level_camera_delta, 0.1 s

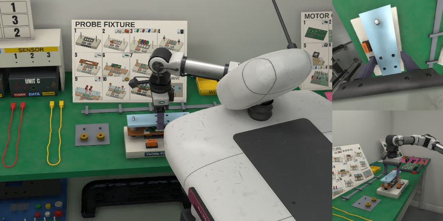R 11 1110 1453, 0 100 0, -12 0 99, 70. Camera 1205, 2 60 80, 100 -3 0

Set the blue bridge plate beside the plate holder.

R500500500500500500492
